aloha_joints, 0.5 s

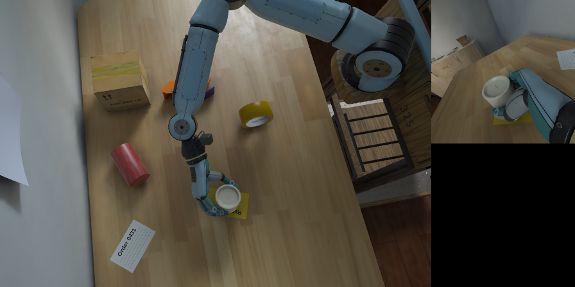R joints 35 79 67 104 0 35 -30, 696 221 78, -70 50 -50, 58 81 0, 58, tips 15 10 124, 21 82 125, 4 84 125, -13 83 121, -27 79 109. Torso joints 549. Camera 754 353 1002, -6 -31 -95, -98 18 0
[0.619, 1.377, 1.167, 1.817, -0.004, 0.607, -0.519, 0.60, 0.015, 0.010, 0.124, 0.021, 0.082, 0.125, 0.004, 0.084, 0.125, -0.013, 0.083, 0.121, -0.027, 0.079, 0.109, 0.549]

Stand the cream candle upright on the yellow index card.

[0.614, 1.389, 1.159, 1.810, -0.008, 0.604, -0.526, 0.45, 0.017, 0.029, 0.122, 0.021, 0.071, 0.124, 0.005, 0.078, 0.124, -0.013, 0.081, 0.121, -0.027, 0.079, 0.109, 0.549]
